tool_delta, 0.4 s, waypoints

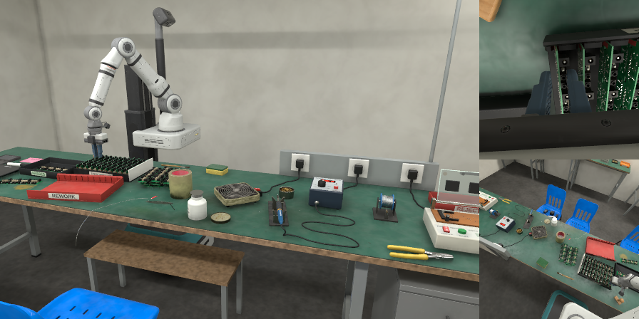R -736 516 1714, 0 100 -1, 95 0 -30, 17. Base. Camera 569, 0 30 95, 100 0 0

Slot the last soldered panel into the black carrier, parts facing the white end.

R512500403500500500500 B500500500
